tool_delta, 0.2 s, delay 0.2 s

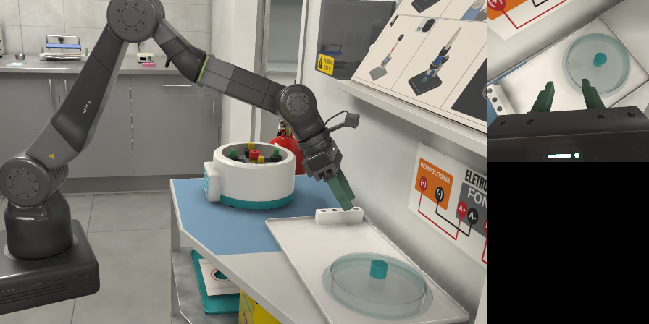R 232 383 916, 53 83 -17, -27 -2 -96, 46. Base. Camera 532, 2 32 95, 100 -5 0

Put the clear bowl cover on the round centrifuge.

R536572559494505510500
